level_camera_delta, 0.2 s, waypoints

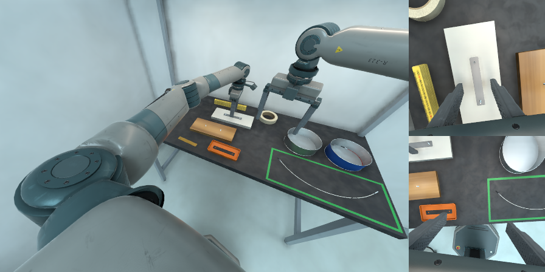R 272 349 393, 0 100 0, 79 0 -61, 128. L 183 541 712, 0 100 0, -41 0 -91, 59. Camera 1453, 0 73 68, 100 0 0

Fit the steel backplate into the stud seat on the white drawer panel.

R500500500500500500500 L483451497500500500508
